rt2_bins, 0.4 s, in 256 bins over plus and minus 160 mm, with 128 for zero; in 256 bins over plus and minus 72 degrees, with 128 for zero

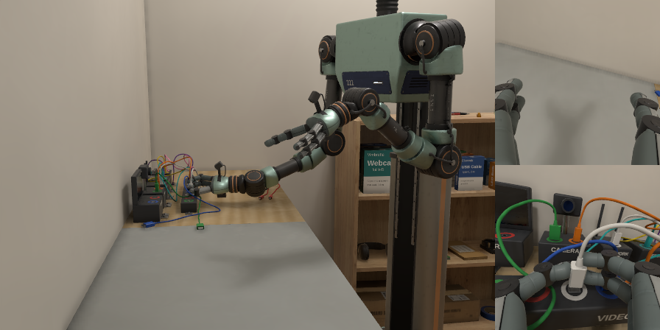R 587 -361 864, 87 -48 -4, -47 -86 20, 7, tips 0 -13 129, 12 10 130, -12 11 130. L 531 237 1071, 91 0 -41, 0 -100 0, 126, tips 0 75 145, 12 -74 147, -12 -74 147. Base. Camera 1088 1255 1228, -41 -90 -17, -91 41 -1

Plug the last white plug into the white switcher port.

0 127 129 122 128 128 128 255 128 128 128 128 128 128 128 128 128 127 128 128 128 128 128 0 128 128 128 128 128 128 128 128 128 128 128 128
